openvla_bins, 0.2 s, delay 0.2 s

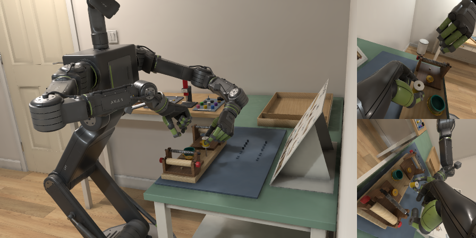R 16 56 1252, 47 87 10, 41 -32 86, 8, tips 18 30 106, 18 64 108, 6 43 74, -10 40 66, -21 39 59. L 104 79 1363, -68 72 16, -11 -31 95, 10, tips 16 -30 124, 16 -64 125, 7 -45 63, -10 -43 56, -22 -42 51. Base. Camera 608, -9 -95 -31

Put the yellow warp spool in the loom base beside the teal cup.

128 128 128 128 128 128 23 128 128 128 128 128 128 128 128 128 128 128 128 128 128 128 128 131 129 127 128 128 0 128 128 128 128 128 128 128 128 128 128 128 128 128 128 128 128 128 128
